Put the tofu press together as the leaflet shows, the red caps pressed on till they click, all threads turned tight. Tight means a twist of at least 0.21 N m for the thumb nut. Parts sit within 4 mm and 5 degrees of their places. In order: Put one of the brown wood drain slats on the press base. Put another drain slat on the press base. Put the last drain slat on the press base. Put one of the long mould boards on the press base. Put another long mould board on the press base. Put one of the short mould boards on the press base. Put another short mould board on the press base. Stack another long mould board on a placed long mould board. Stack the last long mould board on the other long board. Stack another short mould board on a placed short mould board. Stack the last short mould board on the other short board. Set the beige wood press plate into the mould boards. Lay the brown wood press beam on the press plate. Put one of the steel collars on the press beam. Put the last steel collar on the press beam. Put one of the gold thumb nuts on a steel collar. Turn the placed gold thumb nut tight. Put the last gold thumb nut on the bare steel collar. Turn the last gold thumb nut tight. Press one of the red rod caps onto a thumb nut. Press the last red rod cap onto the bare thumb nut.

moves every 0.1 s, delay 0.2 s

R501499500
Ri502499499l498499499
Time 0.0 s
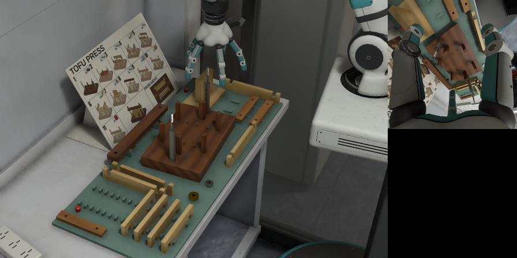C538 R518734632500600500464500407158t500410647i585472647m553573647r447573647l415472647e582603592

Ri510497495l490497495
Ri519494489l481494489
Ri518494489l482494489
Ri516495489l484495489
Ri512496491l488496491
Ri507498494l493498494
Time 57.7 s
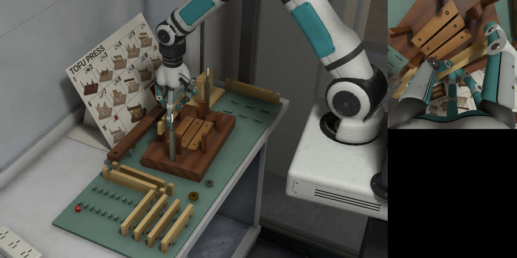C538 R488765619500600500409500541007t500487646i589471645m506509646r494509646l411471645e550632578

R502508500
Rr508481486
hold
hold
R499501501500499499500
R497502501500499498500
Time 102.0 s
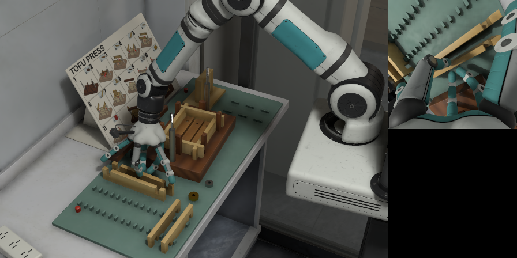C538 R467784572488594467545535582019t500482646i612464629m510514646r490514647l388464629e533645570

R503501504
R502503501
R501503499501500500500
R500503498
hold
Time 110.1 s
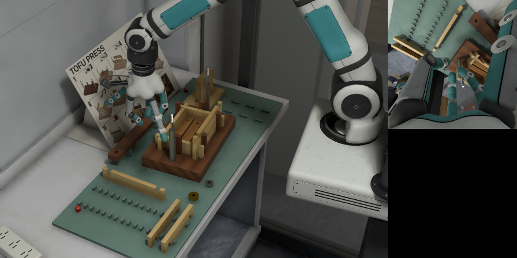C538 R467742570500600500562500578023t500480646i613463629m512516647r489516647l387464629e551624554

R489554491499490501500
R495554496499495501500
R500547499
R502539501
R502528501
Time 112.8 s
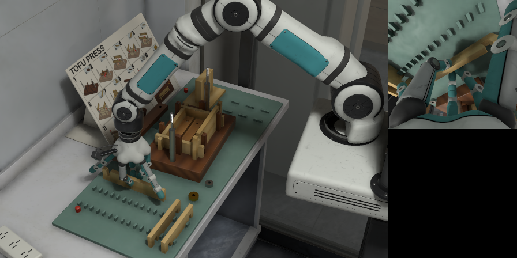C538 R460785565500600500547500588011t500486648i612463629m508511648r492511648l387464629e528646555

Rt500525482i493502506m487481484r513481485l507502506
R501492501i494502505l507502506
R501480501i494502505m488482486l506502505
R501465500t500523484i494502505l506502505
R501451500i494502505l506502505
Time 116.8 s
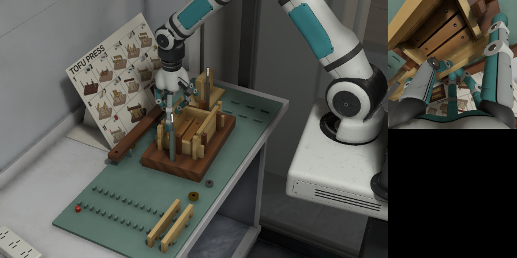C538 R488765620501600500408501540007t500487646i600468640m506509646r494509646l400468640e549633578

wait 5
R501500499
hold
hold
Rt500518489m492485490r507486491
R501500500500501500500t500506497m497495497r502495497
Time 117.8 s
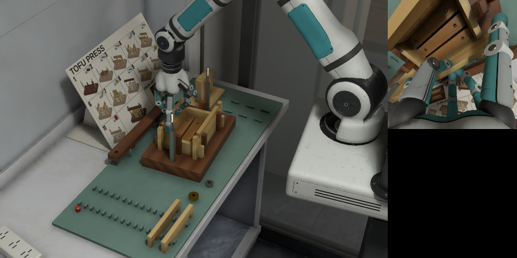C538 R488766620501600500408500540007t500487646i600468640m507509646r494509646l400468640e549633578

Rt500499500m500501500r500501500
hold
Rm501500500r500500499
Rt500500499m501500499r499500499
Rt500497499m502502499r498502499
R501497500t500496499m502503499
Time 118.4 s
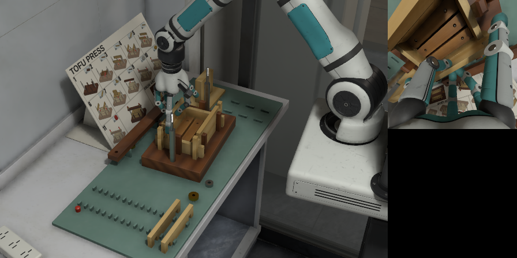C538 R487766620501600500409501541011t500485646i600468640m508511647r493511646l400468640e549633578

R501487500m502503500r498503500
R501473500t500499500m501501500r499501500
R501458500t500501501i506498495m501501501r498502501l494498495
R501447498t500501501i510497492m501501501l490497492
R501443492t500500501i510497492l490497491
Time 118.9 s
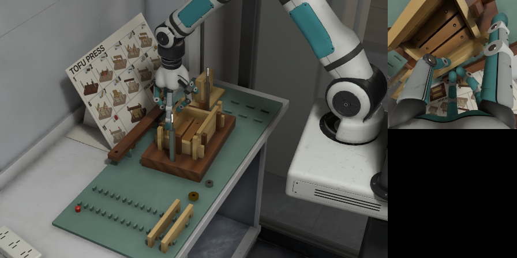C538 R488758620501600500409501541018t500482645i600468640m510514646r491513645l400468640e553628575

R502445484i508497493l492497493
R504456469499500500500i505498495l495498495
R505471455498501501500
R505489446498501501500
R505503443498501501500l499500499
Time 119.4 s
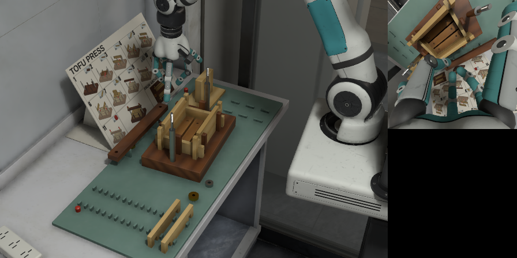C538 R488731609500600500409500541020t500482647i611464631m510514647r490515646l389464630e566617563

R506512443498501502500
R507515443498501502500
R507515443498501502500
R506515444497501502500
R506515444497501502500
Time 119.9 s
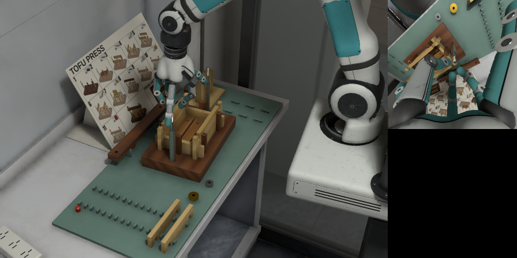C538 R491735578497600498410498543020t500482647i612463629m510514647r490515646l388463629e572613552

R506516444498501501500
R506518444498501501500
R506522446497501502500
R506530451497501502500
R505537458498501502500
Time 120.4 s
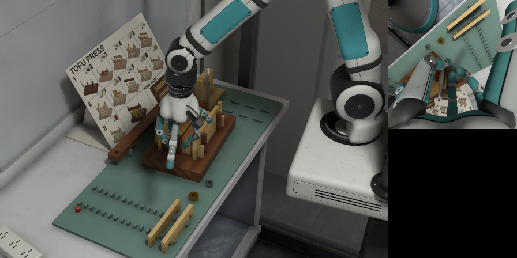C538 R493744546494600495411497545020t500482647i612463629m510514647r490515646l388463629e571613545

R504544468498501501500
R503549478
R502546488
R501539496499500501500
R501528500
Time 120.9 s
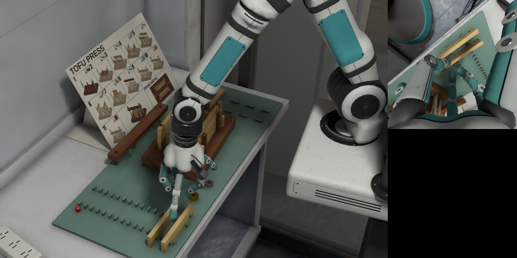C538 R495768527493600493412497547020t500482647i612463629m510514647r490515646l388463629e554622538

R501519501
R501509501
hold
hold
hold
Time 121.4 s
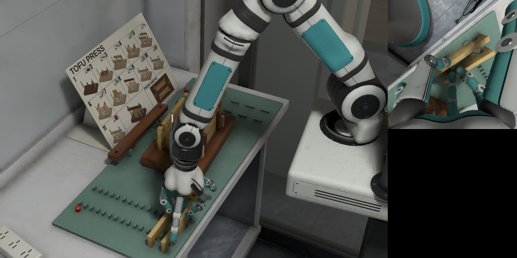C538 R495779527492599492412497547020t500482647i612463629m510514647r490515646l388463629e546627537

hold
hold
R501499501
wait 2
R501506501
R501512501
R500514501
R501511500
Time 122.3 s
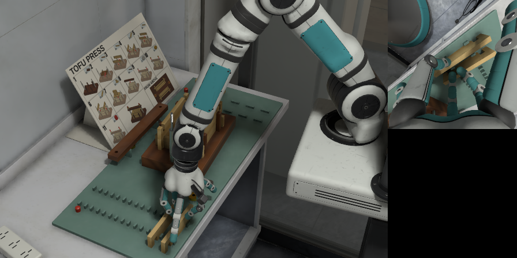C538 R495782527492599492412497547020t500482647i612463629m510514647r490515646l388463629e544628537

R501506500
R501501501
hold
hold
Rt500502500m499499500r500499500
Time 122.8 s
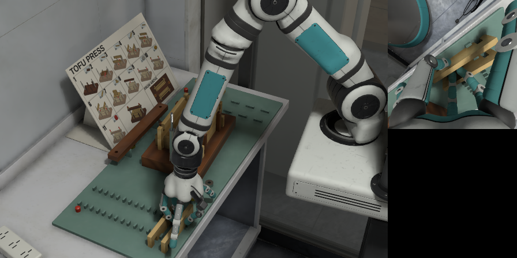C538 R495785527492599492412497547020t500482647i612463629m510514647r490515646l388463629e542630537

Rt500505500m497496500r502497500
hold
Rt500505500m497496500r503497500
Rt500501500r503497500
Rm500499499r503496500
Rt500506497m497495497r502497498
Rt500516491i497501503m492489492r506491493l502501502
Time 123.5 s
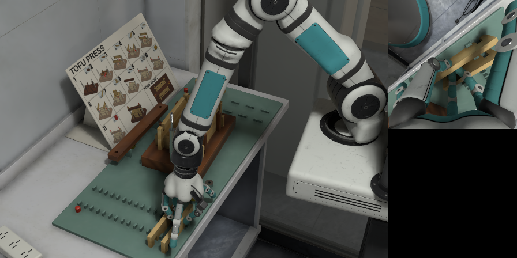C538 R495785527492599492412497547012t500486647i612463629m508512648r492512647l388463629e542630537

Rt500524484i495502505m488483487r510485487l504501504
Rt500525482i494502505m487481485r511482486l506502505
R501497500i494502505l506502505
R501488500i494502505l506502505
R501476501i494502505l506502505
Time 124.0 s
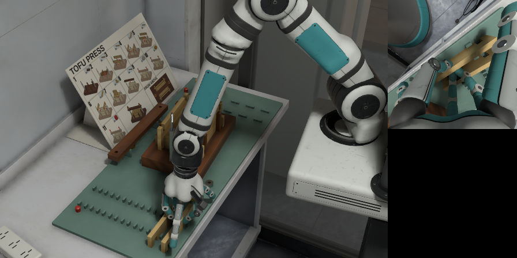C538 R495785527492599492412497547008t500489646i607465634m506510646r494510645l392465633e542630537

R501462504500502500500i494502504m489481486l506502504
R502452508500505500500i494502504l506502504
R502451520500512500500i495502503l506502504
R502456532500520499500i494502504l507502504
R502462541500526498500l507502504
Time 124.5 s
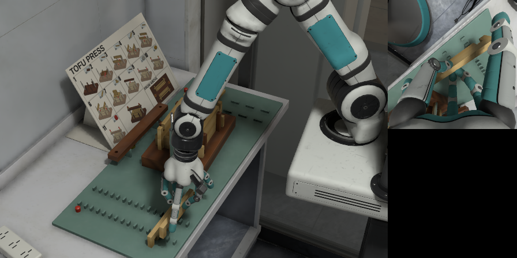C538 R495767530492599493415497552008t500489646i599468640m506510646r494510645l400468639e559619541

R503466545501529498500i495501502l507502504
R503467546501530498500i498501501l505502503
R503467547500530499500
R502468548500530500500t500523484i497501501m489480486r510482487l502501501
R502468547501530500500
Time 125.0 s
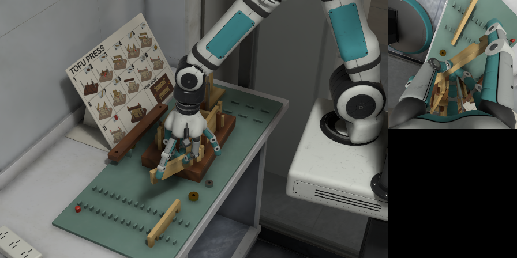C538 R496747553491600497451498587008t500489646i593470644m506510646r494510645l409470645e575612547

R502467547501531500500
R503467547500531500500
R503468547500530500500
R502473546501529501500
R502497539501524501500
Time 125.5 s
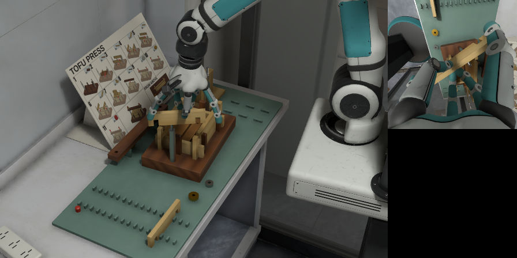C538 R497729578491600502507499600008t500488646i589471645m506510646r494510645l411471645e583611550

R502525529501518500500
R500543515500510500500
R500549504
R501544500
R502536500m490480486r509482487
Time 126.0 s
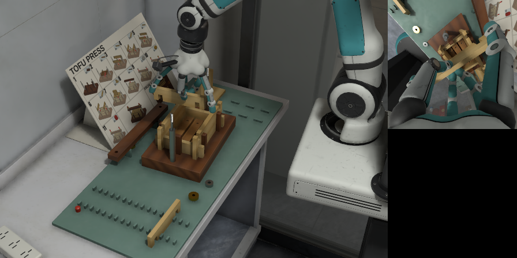C538 R498738594492600505540499592008t500488646i589471645m506510646r494510645l411471645e574614556

R502526500
R501517500
R501508500
R502502500
hold
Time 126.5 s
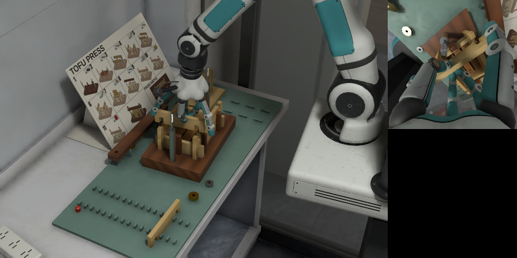C538 R498754594491600505540499592008t500488646i589471645m506510646r493510645l411471645e566617560

R501499500
R501500500501500501500
R501501500501500502500
R502502500500500504500m491479486
R503503501
